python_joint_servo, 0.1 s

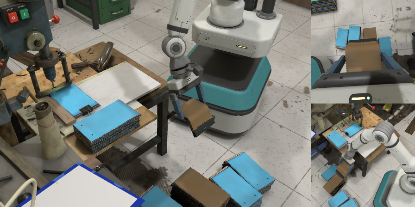R joints 3 42 111 53 31 -123, 589 63 439, 14 40 -90, 95 -30 1, 106. Torso joints 113. Camera 1415 348 1183, -68 -35 -64, -46 89 0
arm.servo_j([0.053, 0.737, 1.931, 0.926, 0.539, -2.145])
arm.gripper.move(0.106)
torso.move(0.113)

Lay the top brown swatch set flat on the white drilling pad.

arm.servo_j([0.134, 0.639, 1.971, 0.819, 0.602, -2.085])
arm.gripper.move(0.104)
